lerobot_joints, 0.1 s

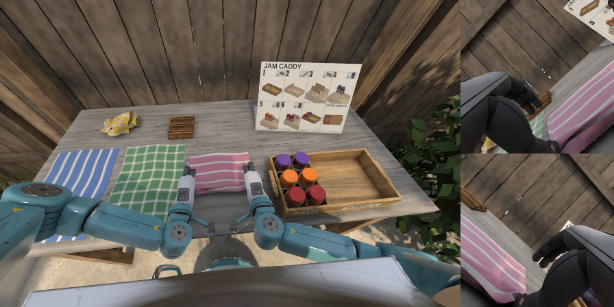R joints 16 30 -69 113 -54 -70 86, 417 -92 852, 61 0 -79, 79 0 61, 55, tips 15 12 124, 21 82 125, 4 82 125. L joints 58 29 -119 115 -33 -98 115, 416 105 853, 61 0 -80, -80 0 -61, 55, tips 15 -12 124, 21 -82 125, 4 -82 125. Torso joints 347. Base. Camera 129 -6 1395, 60 -5 -80, -8 -100 0
{"right_j1.pos": 15.6, "right_j2.pos": 29.6, "right_j3.pos": -69.0, "right_j4.pos": 113.1, "right_j5.pos": -54.1, "right_j6.pos": -70.4, "right_j7.pos": 85.7, "right_grip.pos": 58, "right_thumb_x.pos": 15.0, "right_thumb_y.pos": 11.6, "right_thumb_z.pos": 124.1, "right_index_x.pos": 21.0, "right_index_y.pos": 81.9, "right_index_z.pos": 125.2, "right_middle_x.pos": 3.7, "right_middle_y.pos": 82.3, "right_middle_z.pos": 125.4, "left_j1.pos": 58.3, "left_j2.pos": 29.2, "left_j3.pos": -119.1, "left_j4.pos": 114.6, "left_j5.pos": -33.1, "left_j6.pos": -97.9, "left_j7.pos": 115.0, "left_grip.pos": 57, "left_thumb_x.pos": 15.4, "left_thumb_y.pos": -12.0, "left_thumb_z.pos": 123.9, "left_index_x.pos": 21.2, "left_index_y.pos": -82.1, "left_index_z.pos": 125.2, "left_middle_x.pos": 4.0, "left_middle_y.pos": -81.8, "left_middle_z.pos": 125.3, "t1.pos": 347.2, "forward.pos": 0.0, "left.pos": 0.0, "turn_left.pos": 0.0}

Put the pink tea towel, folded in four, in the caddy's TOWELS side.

{"right_j1.pos": 15.3, "right_j2.pos": 29.8, "right_j3.pos": -68.8, "right_j4.pos": 115.0, "right_j5.pos": -52.9, "right_j6.pos": -71.3, "right_j7.pos": 84.1, "right_grip.pos": 58, "right_thumb_x.pos": 15.3, "right_thumb_y.pos": 11.1, "right_thumb_z.pos": 123.8, "right_index_x.pos": 20.6, "right_index_y.pos": 82.9, "right_index_z.pos": 124.9, "right_middle_x.pos": 3.8, "right_middle_y.pos": 82.3, "right_middle_z.pos": 125.3, "left_j1.pos": 58.5, "left_j2.pos": 29.7, "left_j3.pos": -118.8, "left_j4.pos": 116.4, "left_j5.pos": -32.4, "left_j6.pos": -98.6, "left_j7.pos": 114.0, "left_grip.pos": 57, "left_thumb_x.pos": 15.4, "left_thumb_y.pos": -11.9, "left_thumb_z.pos": 123.9, "left_index_x.pos": 21.2, "left_index_y.pos": -82.0, "left_index_z.pos": 125.2, "left_middle_x.pos": 3.9, "left_middle_y.pos": -81.8, "left_middle_z.pos": 125.2, "t1.pos": 347.3, "forward.pos": 0.0, "left.pos": 0.0, "turn_left.pos": 0.0}
